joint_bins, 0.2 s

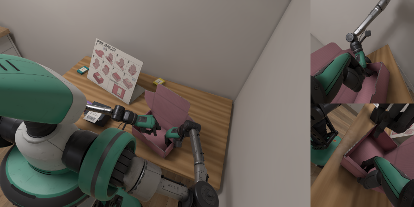R joints 9 66 -22 103 86 -71 -64, 372 -327 30, -4 -19 -98, 18 96 -20, 4, tips 16 34 124, 29 54 124, 6 52 122, -10 44 56, -22 41 51. L joints 52 16 -82 105 31 -33 24, 339 -232 131, 14 -45 -88, -27 84 -47, 0, tips 21 -44 81, 18 -46 124, 6 -44 74, -10 -40 66, -22 -39 60. Torso joints 357. Base. Camera -160 -376 937, 64 20 -74, 37 -93 6

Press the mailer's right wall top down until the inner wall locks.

127 129 128 129 128 128 128 0 128 128 128 128 128 128 128 128 128 128 128 128 128 128 128 128 128 128 128 128 128 128 0 128 128 128 128 128 128 128 128 128 128 128 128 128 128 128 128 128 128 128
